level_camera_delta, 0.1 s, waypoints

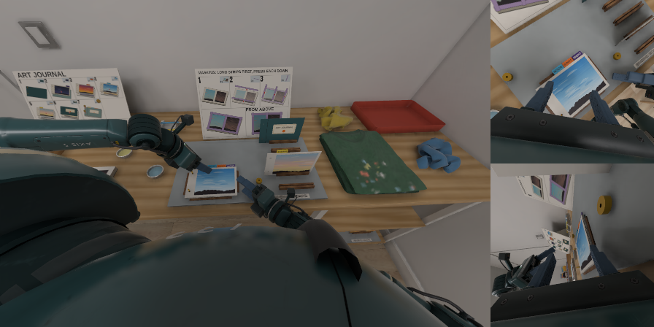R -6 473 299, -69 15 70, 22 97 1, 65. L -147 413 349, 34 88 32, 69 0 -72, 70. Base. Head 22 50. Camera 537, 0 77 64, 100 0 0

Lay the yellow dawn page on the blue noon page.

R509484477500500500471 L526486505500518499460 B500500500 E496498
